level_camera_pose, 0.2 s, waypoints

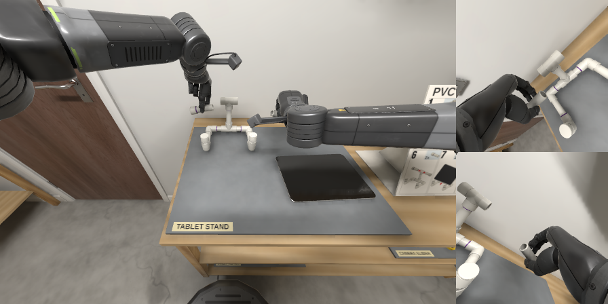R 177 271 450, 16 80 58, 7 -60 80, 14, tips 15 31 124, 23 60 125, 6 61 125, -10 43 56, -22 42 51. L -87 263 483, -15 99 -7, -7 -8 -99, 15, tips 16 -33 123, 24 -62 125, 6 -62 124, -10 -43 56, -22 -42 51. Base. Head 0 35. Camera 410, 0 71 71, 100 0 0
R544568363516580558507440580014t500500500i500500500m500500500r500500500l500500500 L478566371485599493493492401015t500500500i500500500m500500500r500500500l500500500 B500500500 E500500

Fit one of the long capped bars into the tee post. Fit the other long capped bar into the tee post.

R544567371531571563505433574000t502516495i499492497m499492496 L477565380472596498499497400000t503477491i498513496m500511495l501501500 E499501
